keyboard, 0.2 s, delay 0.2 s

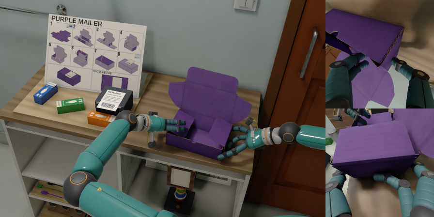R 269 966 962, -79 53 30, 38 6 92, 99, tips 0 -86 139, 12 68 146, -12 -7 131. L 82 931 1007, 72 50 48, -69 48 54, 52, tips 0 35 145, 12 -34 146, -12 -34 147. Base. Camera 995, 2 64 76, 100 -4 0

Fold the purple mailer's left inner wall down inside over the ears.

R> x19 middle 0 -4 -1 L> x2
